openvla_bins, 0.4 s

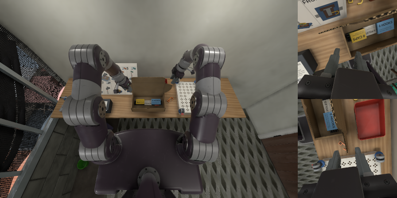R 185 -147 835, -26 48 84, 0 -87 49, 36. L -159 -73 823, 17 40 90, 88 35 -32, 36. Base. Head 0 60. Camera 904, 0 -50 -87

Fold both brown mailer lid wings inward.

128 128 128 128 128 128 98 113 101 131 139 178 215 98 128 128 128 128 128
